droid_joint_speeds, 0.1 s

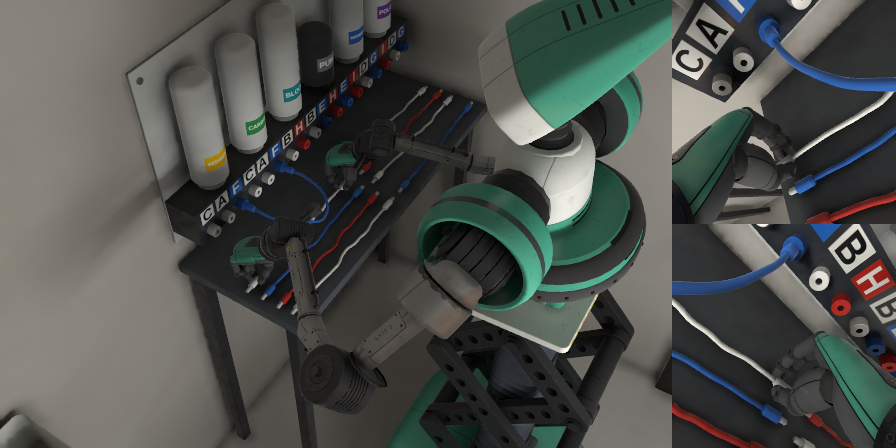R joints 18 15 -27 105 -2 -78 26, 513 -126 34, 3 -10 -99, 100 3 3, 6, tips 15 36 124, 24 57 126, 6 58 125, -10 40 61, -21 39 55. L joints 33 45 -48 107 19 -71 49, 511 202 33, 1 10 -99, -100 -2 -1, 6, tips 15 -35 125, 23 -55 126, 7 -57 126, -10 -40 59, -21 -40 53. Torso joints 293. Base. Camera -209 905 1241, 40 -55 -73, -83 -56 -3

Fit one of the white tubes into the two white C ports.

[-0.43, 0.17, 0.01, 0.86, -0.08, -0.43, 0.06, 1.00, 0.000, 0.000, 0.000, 0.000, 0.000, 0.000, 0.000, 0.000, 0.000, 0.000, 0.000, 0.000, 0.000, 0.000, 0.000, -0.27, 0.48, 0.08, 0.82, 0.04, -0.27, 0.32, 1.00, 0.000, 0.000, 0.000, 0.000, 0.000, 0.000, 0.000, 0.000, 0.000, 0.000, 0.000, 0.000, 0.000, 0.000, 0.000, 0.000, 0.000, 0.000, 0.00]
